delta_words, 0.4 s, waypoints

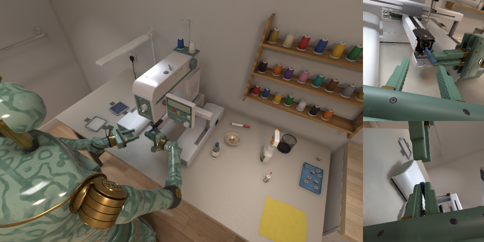R -213 868 684, -80 10 59, 2 -98 20, 7. L -283 853 676, 80 25 55, 57 -2 -82, 50. Base. Camera 1014, -1 74 67, 100 1 0

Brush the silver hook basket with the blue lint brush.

R left 3 near 1 tipaway 0 close 6 L right 0 B500500500
